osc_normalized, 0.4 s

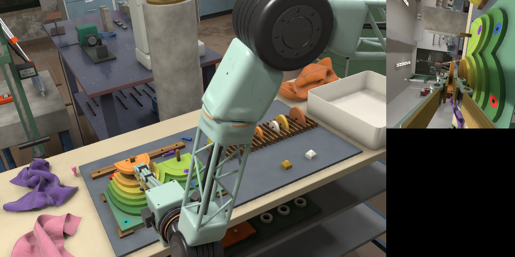R 815 523 111, 92 -38 -7, -6 3 -100, 9. Camera 116 1029 751, 59 -62 -52, -75 -65 -9

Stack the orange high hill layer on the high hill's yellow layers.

[0.001, 0.006, -0.021, 0.000, 0.000, 0.000, 1.00]
